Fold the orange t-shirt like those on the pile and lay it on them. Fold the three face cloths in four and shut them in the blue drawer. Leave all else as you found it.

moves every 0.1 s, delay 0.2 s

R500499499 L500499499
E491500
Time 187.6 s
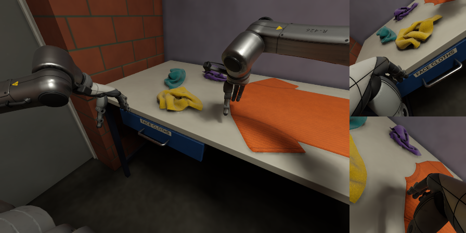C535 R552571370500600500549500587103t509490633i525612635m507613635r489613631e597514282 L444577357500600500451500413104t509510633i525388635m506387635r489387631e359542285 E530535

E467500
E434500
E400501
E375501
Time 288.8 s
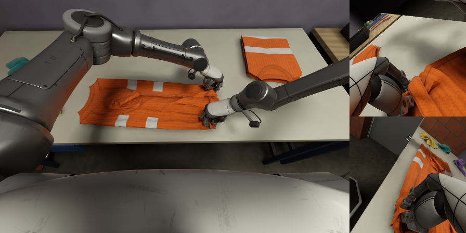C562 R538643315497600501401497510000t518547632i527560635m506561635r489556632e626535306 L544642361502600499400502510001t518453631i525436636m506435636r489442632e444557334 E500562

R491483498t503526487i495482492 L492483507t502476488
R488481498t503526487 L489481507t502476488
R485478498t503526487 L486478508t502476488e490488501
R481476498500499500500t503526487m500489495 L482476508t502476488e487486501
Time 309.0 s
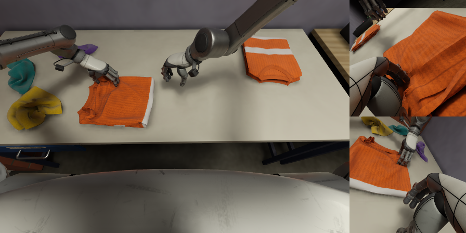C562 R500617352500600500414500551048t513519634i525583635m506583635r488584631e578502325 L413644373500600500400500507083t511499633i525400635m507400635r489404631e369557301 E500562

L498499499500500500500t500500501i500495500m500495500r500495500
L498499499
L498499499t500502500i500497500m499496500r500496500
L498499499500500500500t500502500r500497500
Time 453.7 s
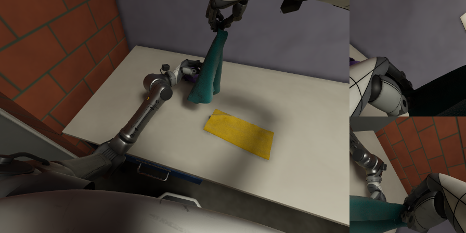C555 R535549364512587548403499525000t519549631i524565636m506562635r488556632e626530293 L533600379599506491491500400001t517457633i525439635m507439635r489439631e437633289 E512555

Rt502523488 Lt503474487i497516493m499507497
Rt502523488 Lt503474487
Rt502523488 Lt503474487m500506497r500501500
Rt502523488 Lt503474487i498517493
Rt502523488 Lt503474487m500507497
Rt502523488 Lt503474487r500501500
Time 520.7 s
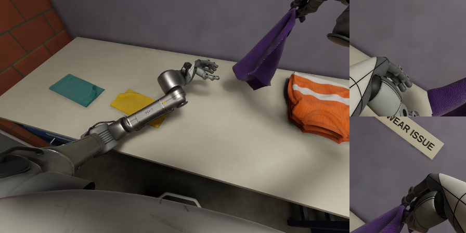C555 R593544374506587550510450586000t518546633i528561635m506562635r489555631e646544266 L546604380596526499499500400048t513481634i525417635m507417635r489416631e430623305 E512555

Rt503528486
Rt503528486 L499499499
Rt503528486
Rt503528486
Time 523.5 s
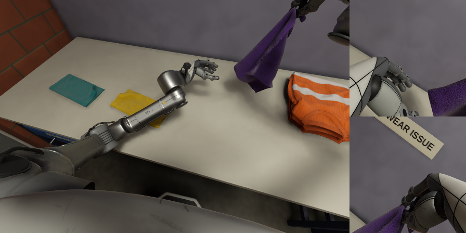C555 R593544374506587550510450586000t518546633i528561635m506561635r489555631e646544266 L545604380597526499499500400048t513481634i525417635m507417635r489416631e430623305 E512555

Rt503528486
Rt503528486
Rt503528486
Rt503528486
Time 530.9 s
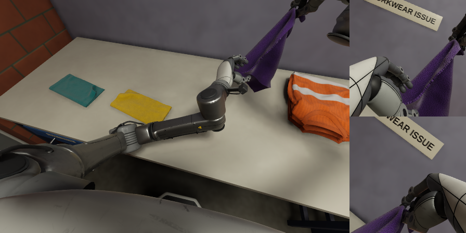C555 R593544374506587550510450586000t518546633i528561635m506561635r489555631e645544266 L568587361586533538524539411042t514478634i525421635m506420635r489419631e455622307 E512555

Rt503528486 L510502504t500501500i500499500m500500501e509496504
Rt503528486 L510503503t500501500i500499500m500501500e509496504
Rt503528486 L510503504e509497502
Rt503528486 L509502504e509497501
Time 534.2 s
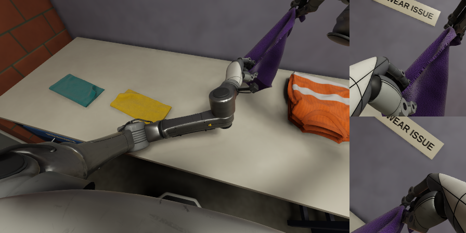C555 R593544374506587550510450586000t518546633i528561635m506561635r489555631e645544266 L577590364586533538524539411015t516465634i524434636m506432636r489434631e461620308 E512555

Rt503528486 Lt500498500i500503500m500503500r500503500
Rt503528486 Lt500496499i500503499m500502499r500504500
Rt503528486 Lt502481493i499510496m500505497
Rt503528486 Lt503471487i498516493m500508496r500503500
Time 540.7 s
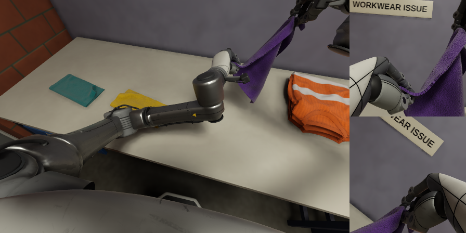C555 R591548366508588547513452587000t518546633i528561635m506561635r489555631e647544263 L555584363565564540509546412000t519450632i522437637m505442634r489446631e449609321 E512555

R496506488499501500500t503528486 L480489497499500513500t503475487
R496507488498501500500t503528486 L482488497499500513500t503475487e497479516
R495508488498501500500t503528486 L482487497500499514500t503475487
R494509488499501500500t503528486e502501498 L483487497500499514500t503475487
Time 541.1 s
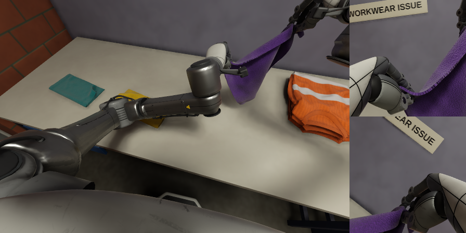C555 R590551361508589546515454587000t518546633i528561635m506561635r489555631e648545261 L546580362551576540500547412000t519450632i522437637m505442634r489446631e447602326 E512555

R494511487499502500500t503528486 L483487497500499513500t503475487
R493512487498501500500t503528486 L483486496500499513500t502475487
R492513487498501500500t503528486 L484485496500499514500t502475487
R491514486498501500500t503528486 L485484496499499514500t502475487
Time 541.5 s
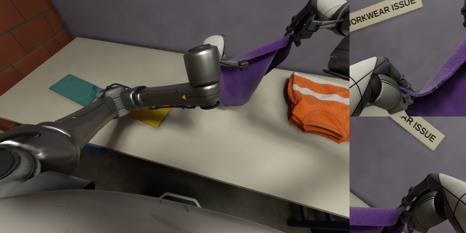C555 R588556357509589544516455588000t518546633i528561635m506561635r489555631e648546259 L540576361537583541493547412000t519449632i522437637m505442634r489446631e447594332 E512555

R491515486498502501500t503528486 L485484496499499513500t502476487
R491514486t503528486 L486484496500500513500t502476487e503475512
R492513487499501500500t503528486 L490485496500500512500t502476487e494460518
R494510490t503528486 L492488496500500509500t502476487e482440522
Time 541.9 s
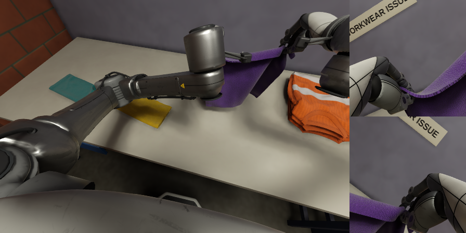C555 R585562351509590542519457588000t518546633i528561635m506561635r489555631e648550259 L533570360520589541485544411000t519449632i522437637m505442634r489446631e449584337 E512555

R496505494t503528486 L493493498500499505500t502476487e481450516
R497501497499500500500t503528486 L495497499499499502500t503475487
Rt503528486 Lt503475487
Rt503528486 Lt503475486
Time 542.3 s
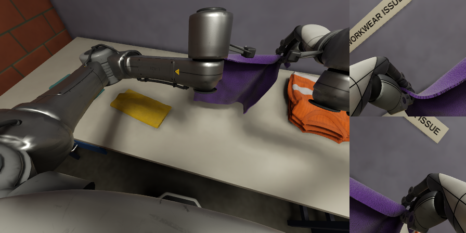C555 R584566348509591541519458589000t518546633i528561635m506561635r489555631e649551259 L530566359509590542481543412000t519450632i523437637m505442634r489446631e444566343 E512555

Rt503528486 Lt503475486
Rt503528486 Lt503475486
R498499499t503528486 L498499499t503475487
Rt503528486 Lt503475487
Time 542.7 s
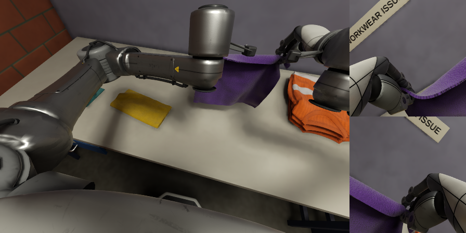C555 R584566348509591541519458589000t518546633i528561635m506561635r489555631e648551258 L530566359509591541481542411000t519450632i523437637m505442634r489446631e444566343 E512555

Rt503528486 Lt503475487
R499499499t503528486 Lt503475487
Rt503528486 Lt503475487
Rt503528486 Lt503475487
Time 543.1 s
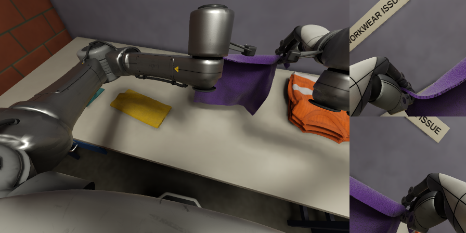C555 R584566348509591541519458589000t518546633i528561635m506561635r489555631e648551259 L530566359509591541481542411000t519450632i523437637m505442634r489446631e444566343 E512555

Rt503528486 Lt503475487
Rt503528486 Lt503475487
Rt503528486 Lt503475487
Rt503528486 Lt503475487
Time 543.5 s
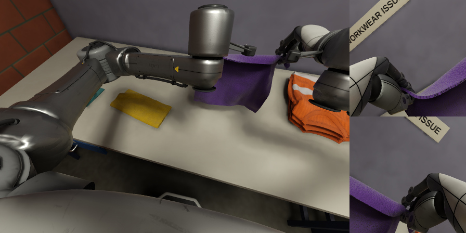C555 R584566348509591541519458589000t518546633i528561635m506561635r489555631e648551259 L530566359509591541481542411000t519450632i523437637m505442634r489446631e444566343 E512555

Rt503528486 Lt503475487
Rt503528486 Lt503475487
Rt503528486 Lt503475487
Rt503528486 Lt503475487
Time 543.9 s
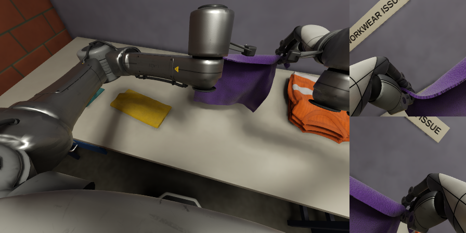C555 R584566348509591541519458589000t518546633i528561635m506561635r489555631e648551259 L530566359509591541481542411000t519450632i523437637m505442634r489446631e444566343 E512555

Rt503528486 Lt503475487
Rt503528486 Lt503475487
Rt503528486 Lt503475487
Rt503528486 Lt503475487
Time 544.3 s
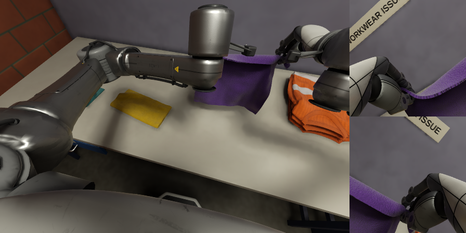C555 R584566348509591541519458589000t518546633i528561635m506561635r489555631e648551259 L530566359509591541481542411000t519450632i523437637m505442634r489446631e444566343 E512555

Rt503528486 Lt503475487
Rt503528486 Lt503475487
Rt503528486 Lt503475487
Rt503528486 Lt503475487
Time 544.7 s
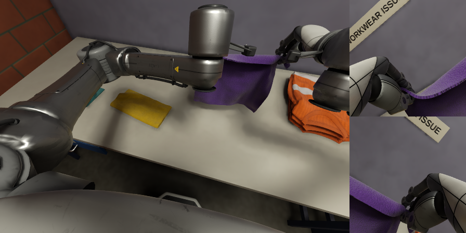C555 R584566348509591541519458589000t518546633i528561635m506561635r489555631e648551259 L530566359509591541481542411000t519450632i523437637m505442634r489446631e444566343 E512555

Rt503528486 Lt503475487
Rt503528486 Lt503475487
Rt503528486 Lt503475487
Rt503528486 Lt503475487
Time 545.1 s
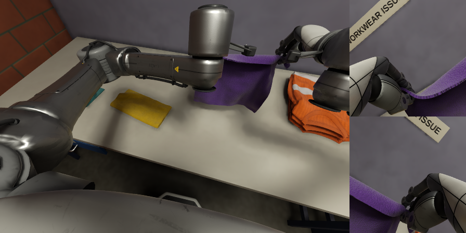C555 R584566348509591541519458589000t518546633i528561635m506561635r489555631e648551259 L530566359509591541481542411000t519450632i523437637m505442634r489446631e444566343 E512555

Rt503528486 Lt503475487
Rt503528486 Lt503475487
Rt503528486 Lt503475487
Rt503528486 Lt503475487
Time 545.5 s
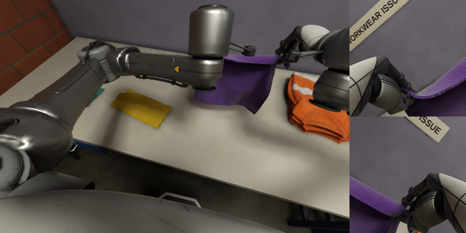C555 R584566348509591541519458589000t518546633i528561635m506561635r489555631e648551259 L530566359509591541481542411000t519450632i523437637m505442634r489446631e444566343 E512555

Rt503528486 Lt503475487
Rt503528486 Lt503475487
Rt503528486 Lt503475487
Rt503528486 Lt503475487
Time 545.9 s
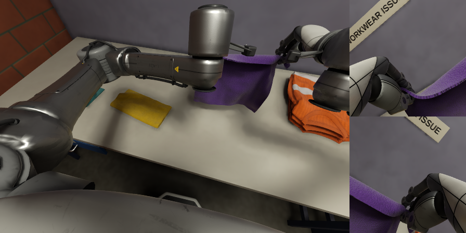C555 R584566348509591541519458589000t518546633i528561635m506561635r489555631e648551259 L530566359509591541481542411000t519450632i523437637m505442634r489446631e444566343 E512555

R499499503t503528486 L499499503t503475487
R501499510t503528486 L501499510t503475487
R503500519t503528486 L503500519t503475487
R504501527t503528486 L505501527499500500500t503475487
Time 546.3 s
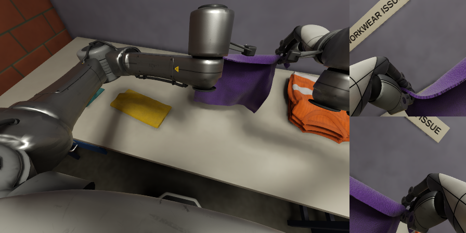C555 R584566349509591541519458589000t518546633i528561635m506561635r489555631e648551260 L530566361509591541481542411000t519450632i523437637m505442634r489446631e443566343 E512555

R506502530499500500500t503528486e493503515 L505503531t503475487e494496501
R505503530t503528486e492502516 L505504530t503475487
R505503527t503528486e492504515 L504504527t503475487
R504504524500500500500t503528486e493505513 L503504525500500499500t503475487
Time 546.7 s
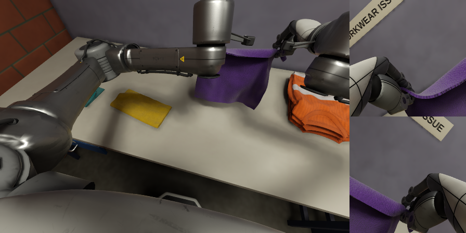C555 R586568361509592539519460590000t518546633i528561635m506561635r489555631e645553265 L533567372508591540481540411000t519450632i523437637m505442634r489446631e442564343 E512555

R504506522t503528486 L503505523499501500500t503475487
R504506521t503528486 L503506521t503475486
R503506519500500500500t503528486 L503508518t503475487
R502507516t503528486 L502509516499500499500t503475487
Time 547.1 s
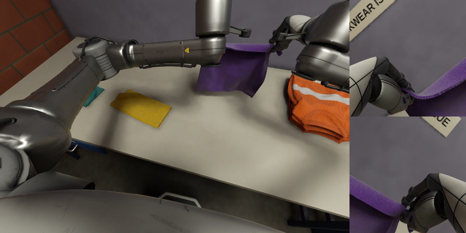C555 R589570372509592538519461590000t518546633i528561635m506561635r489555631e643555270 L535570383508592538480539410000t519450632i523437637m505442634r489446631e442564343 E512555

R502509514499500500500t503528486 L501510514t503475487
R502512513t503528486 L501512513499500500500t503475487
R501514512499500501500t503528486 L502514512499500500500t503475487
R502515510t503528486 L501515510499500500500t503475487
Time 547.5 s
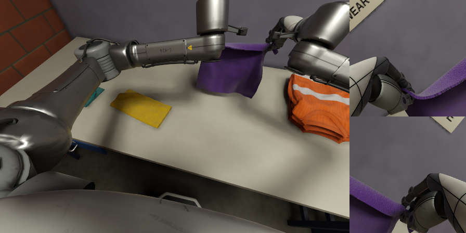C555 R590574379508593537519462591000t518546633i528561635m506561635r489555631e641557273 L536574390508593537480538410000t519450632i523437637m505442634r489446631e443566343 E512555

R501513506499500500500t503529486 L500514505499500500500t503475487
R499510500498501500500t503529486 L499511500499500500500t503475487e500503499
R497507493t503529486i493482493 L497507494499500500500t503475487
R496505486499500500500t503529485 L495504487498500500500t503475487
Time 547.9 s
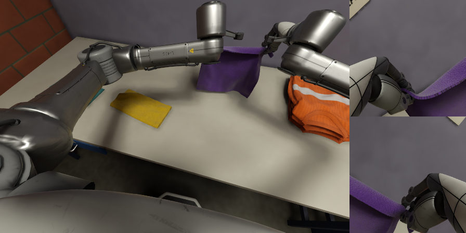C555 R591581383508593535520464591000t518546633i528561635m506561635r489555631e639560274 L537581394508593535480536409000t519450632i523437637m505442634r489446631e443568342 E512555

R495504480498500500500t503528485i494481492 L495504480498500500500t503475487
R494503477t503528486i497479491m500490496e506498491 L495503476498500500500t503475487
R494504476498500501500t503528486 L494505476498500501500t503475487
R494504477497500501500t503528486 L493505477498500501500t503475487
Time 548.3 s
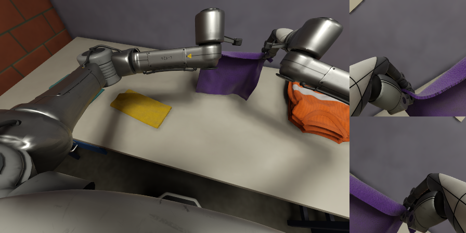C555 R590584375507594533520466592000t518546633i524563636m506560635r489555631e641561271 L536584387508594532480533408000t519450632i523437637m505442634r489446631e441571341 E512555

R494506479497500500500t503529485r500499500 L494506479498500501500t503475487
R495508481497500500500t503529485 L495508482497500501500t503475487e498506498
R496510483t503529485 L496510483497500501500t503475487e499506498
R496511484498500500500t503529485 L496511483497500501500t503475487e498507498
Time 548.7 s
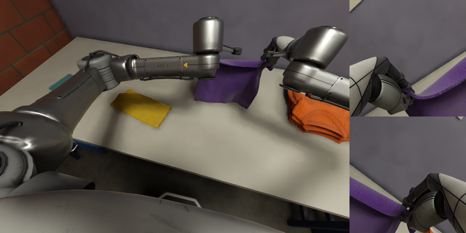C555 R588587367507595530520469593000t518546633i526562636m506560635r489555632e643561267 L534586379507595530479531407000t519450632i523437637m505442634r489446631e440574341 E512555

R495512484497500500500t503529485 L496512484t503475487e498508497
R495513485497500501500t503529485 L495513485497499500500t503475487
R495513485497500501500t503529485 L495514485497499501500t503475487
R496514485497500500500t503529485 L496514485498500501500t503475487
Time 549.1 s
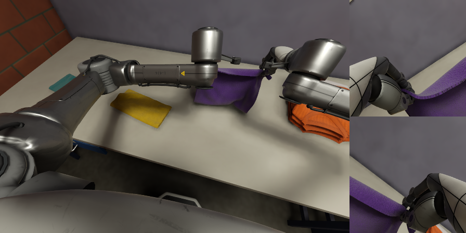C555 R586592361506596527521473594000t518546633i526562636m506560635r489554631e644563264 L532592372506596527479528406000t519450632i523437637m505442634r489446631e439578339 E512555

R496513485497499500500t503529485 L496513485498500501500t503475487
R496513485497499501500t503529485 L496513485497500501500t503475487
R496513485497500501500t503529485 L496514485496500501500t503475487
R496514485497500500500t503529485 L495515486496500501500t503475487
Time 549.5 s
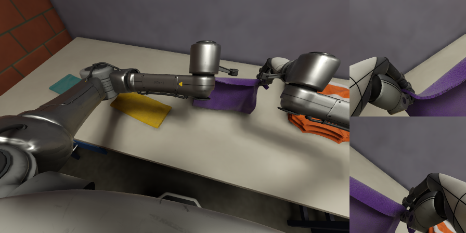C555 R585599354505597523520477595000t518546633i526562636m506560635r489554631e645566260 L531598366505597523479524405000t519450632i523437637m505442634r489446631e439583337 E512555

R496514486496500500500t503529485 L495514486497500500500t503475487e497509496
R496514487496500501500t503529485 L496514486497500500500t503475487e497507497
R496514486497500501500t503529485 L496514487497500501500t503475487
R496513486497500501500t503529485e500504496 L496514486496500501500t503475487
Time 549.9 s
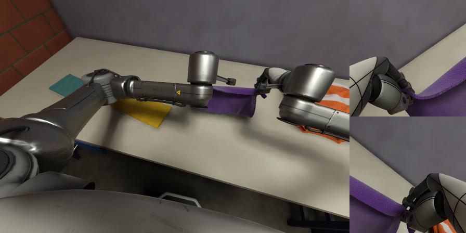C555 R584605348504598518521481596000t518546633i527562636m506560635r489554631e646568258 L530605360504598519479519404000t519450632i523437637m505442634r489446631e437587336 E512555

R496513486497500500500t503529485e501501497 L496513486496500501500t503475487
R496513487496500500500t503529485e500503498 L496513487497500501500t503475487
R496513487496500501500t503529485 L496513487497500501500t503475487
R496512487497500501500t503529485 L497512487497500500500t503475487
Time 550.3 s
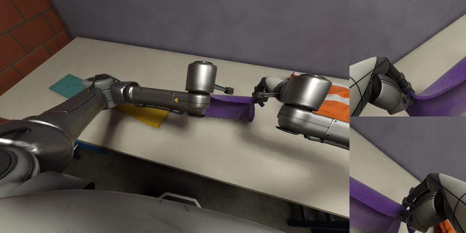C555 R582611342503599514521486597000t518546633i527562636m506560635r489554631e646570256 L528611354503599513479514403000t519450632i523437637m505442634r489446631e437591334 E512555

R497511487497500500500t503529485 L497512486497500500500t503475487
R496512487497500500500t503529485 L496512487497500501500t503475487
R496510489497500501500t503529485 L496510489497500501500t503475487
R497507491t503529485 L497507491t503475487
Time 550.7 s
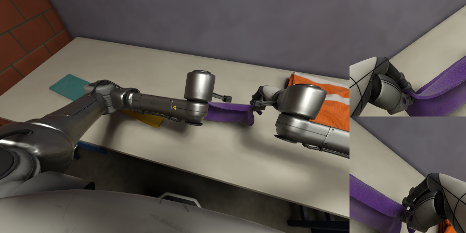C555 R581617337503600509521491597000t518546633i527561636m506560635r489554631e646573254 L527617348503600509479510403000t519450632i523437637m505442634r489446631e436595331 E512555

R498504494499500500500t503529485 L498504494499500500500t503475487
Rt503529485 Lt503475487
Rt503529485 Lt503475487
Rt503529485 Lt503475487
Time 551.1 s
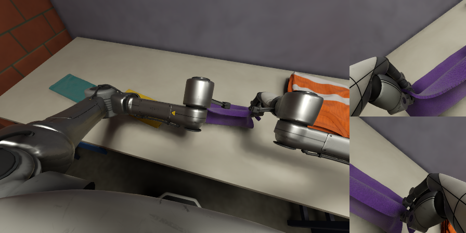C555 R581620334502600507521493597000t518546633i527561636m506560635r489554631e646574253 L527620345502600507479507403000t519450632i523437637m505442634r489446631e436597330 E512555

Rt503529485 Lt503475487
Rt503529485 Lt503475487
R499499500t503529485 L499500500t503475487
R500501504499500500500t503529485 L499502504499500500500t503475487
R500503508t503529485 L499504507t503475487
R500505512498500501500t503529485 L500506511498500501500t503475487
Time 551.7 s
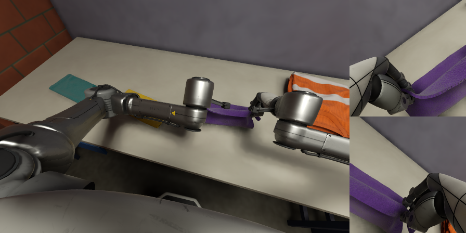C555 R581620335502600506522494597000t518546633i527561636m506560635r489554631e646574253 L527620346502600506479507403000t519450632i523437637m505442634r489446631e436597330 E512555

R501507514498500501500t503529485 L501507513497500501500t503475487
R501508514498500500500t503529485 L501508513t503475487
R501509513498500500500t503529485 L501509512498500500500t503475487e497497502
R501509513498500500500t503529485 L500510512498500500500t503475487
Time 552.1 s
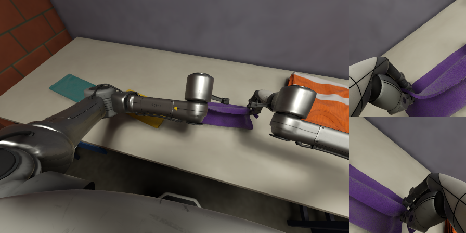C555 R581624340501600503522497598000t518546633i527561636m506560635r489554631e644575257 L528624351500600503479503402000t519450632i523437637m505442634r489446631e436596330 E512555

R501510513498500501500t503529485 L500510512498500500500t503475487
R502511513498500501500t503529485e495502509 L501511511498500500500t503475487
R502511512498500500500t503529485e495501510 L501511511498500500500t503475487
R501511512498500500500t503529485 L501511511498500500500t503475487
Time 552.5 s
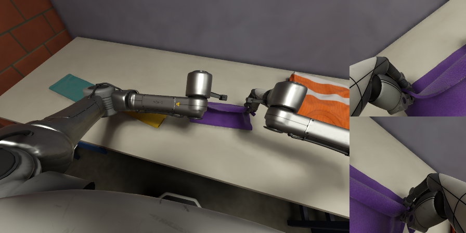C555 R583629346500600499522501598000t518546633i527561636m506560635r489554631e643577260 L528629357500600499479499402000t519450632i523437637m505442634r489446631e435596330 E512555

R501511513498499501500t503529485 L501511512498500500500t503475487
R502510513498500501500t503529485 L500510512498500500500t503475487
R501510512498500500500t503529485 L500510512497500500500t503475487
R501510512498500500500t503529485 L501511511497500500500t503475487
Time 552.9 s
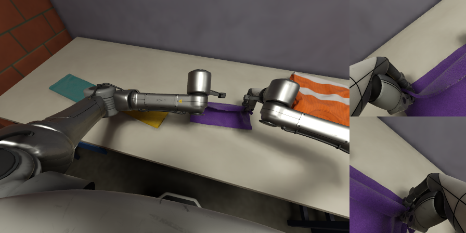C555 R584634352499600495521505598000t518546633i527561636m506560635r489554631e640578264 L529634362499600496479495402000t519450632i523437637m505442634r489446631e436596330 E512555

R501511513497500500500t503529485 L501511511498500500500t503475487
R501511513497500501500t503529485 L500511512498500500500t503475487
R501511512t503529485 L500511512498500500500t503475487
R501512511498500500500t503529485 L501511510498500500500t503475487
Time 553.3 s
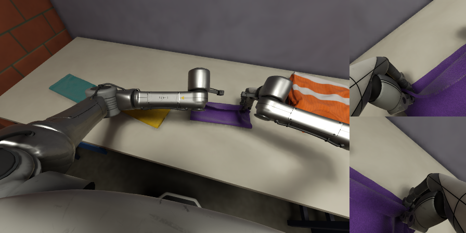C555 R584639358498600491521510597000t518546633i527561636m506560635r489554631e637580268 L530639367498600491478491403000t519450632i523437637m505442634r489446631e437596330 E512555

R502511510498500500500t503529485 L502511508498500500500t503475487
R501508508t503529485 L501509507t503475487
R500505504500500500500t503529485 L500505505500500500500t503475487
R500501501t503529485 Lt503475487
